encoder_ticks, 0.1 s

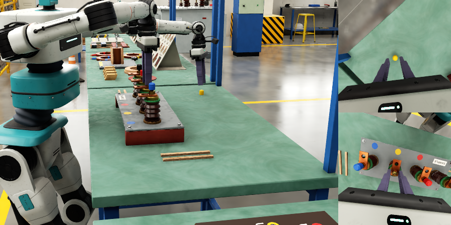R joints 107 7 -93 88 -73 90 -125, 418 32 180, 0 0 -100, -43 90 0, 28. L joints 88 50 -92 33 -85 82 -27, 571 567 64, 10 -2 -100, -17 -99 0, 37. Torso joints 369. Base. Camera 761 -1531 532, -16 95 -28, 99 17 0
3263,2132,992,3048,1212,3071,622,28,3052,2615,998,2421,1082,2981,1740,37,369,0,0,2048

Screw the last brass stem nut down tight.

3254,2132,1004,3047,1205,3080,374,0,3053,2615,998,2421,1082,2982,1741,37,368,0,0,2048
